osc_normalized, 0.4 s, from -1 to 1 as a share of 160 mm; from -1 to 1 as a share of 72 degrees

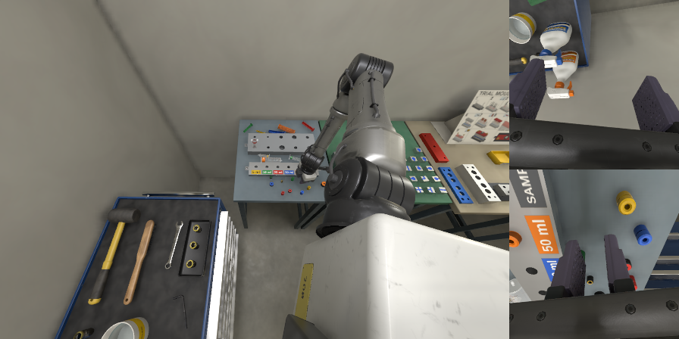R 79 -518 56, -1 0 -100, -48 88 0, 24. L 338 487 578, 0 0 -100, 0 100 0, 94. Base. Head -71 60. Camera 182 -64 824, 16 -48 -86, -95 -32 0

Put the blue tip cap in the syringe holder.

[-0.088, 0.302, -0.038, -0.002, -0.001, -0.114, 0.49, 0.000, 0.000, 0.000, 0.000, 0.000, 0.000, -1.00, 0.000, 0.000, 0.000, 0.000, 0.000]
